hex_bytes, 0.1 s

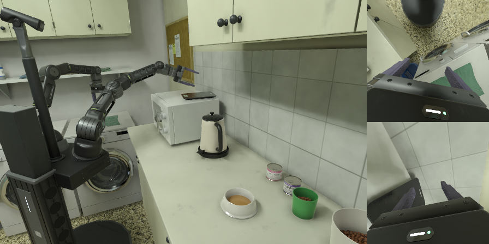R 70 207 1528, 92 37 12, 37 -93 5, 80. L -668 377 1659, 0 100 0, -91 0 41, 110. Camera 592, -2 32 95, 100 6 0

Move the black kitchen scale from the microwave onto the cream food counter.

8AB7BA84A80080080045D800800800800800800000
